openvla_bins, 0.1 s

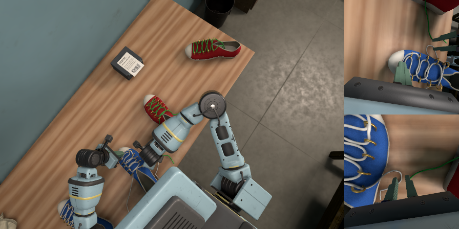R -83 201 1119, 0 20 98, 37 -91 19, 20. L -240 185 1097, 40 7 91, 72 59 -37, 0. Base. Camera 1175, 1 -19 -98

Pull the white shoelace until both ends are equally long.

129 129 132 128 128 128 47 128 128 128 128 128 128 0 128 128 128
